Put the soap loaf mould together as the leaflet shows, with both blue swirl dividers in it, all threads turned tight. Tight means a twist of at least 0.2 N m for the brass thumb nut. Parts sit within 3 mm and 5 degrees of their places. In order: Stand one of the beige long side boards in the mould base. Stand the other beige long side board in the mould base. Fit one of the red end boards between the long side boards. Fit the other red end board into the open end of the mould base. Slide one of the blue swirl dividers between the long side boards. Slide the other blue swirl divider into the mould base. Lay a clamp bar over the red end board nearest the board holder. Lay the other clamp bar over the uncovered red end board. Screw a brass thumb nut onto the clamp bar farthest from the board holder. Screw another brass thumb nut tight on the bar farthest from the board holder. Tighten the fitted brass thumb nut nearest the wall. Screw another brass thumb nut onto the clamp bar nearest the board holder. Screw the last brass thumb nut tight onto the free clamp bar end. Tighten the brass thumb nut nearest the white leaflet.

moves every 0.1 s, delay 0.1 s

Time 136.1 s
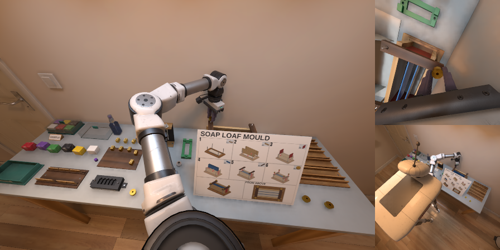C544 R535623393501600502448499585025e470562328

R500512501
R500511501
R500511501
hold
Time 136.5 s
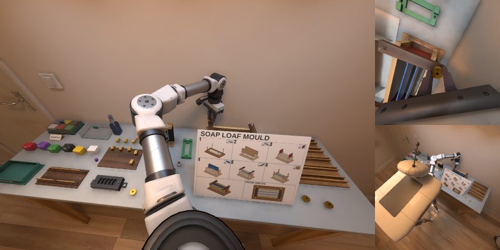C544 R536625393501600501448500586024e471563329

hold
R500506501
R500501500
R500496500
R500492500
hold
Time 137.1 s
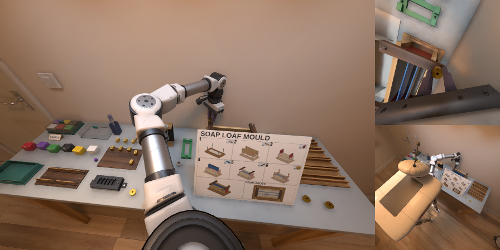C544 R536624392501600501448500586024e470562328

R500495501
hold
hold
R500501501
R501504502499501501500
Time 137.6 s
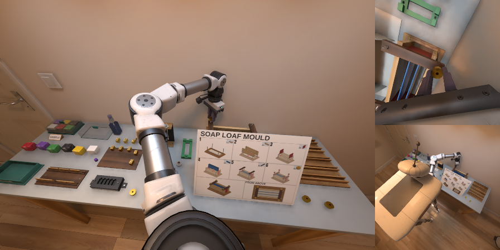C544 R536623392502600501448500586024e470561328

R501507502
R501509502
R500510502
R500510501
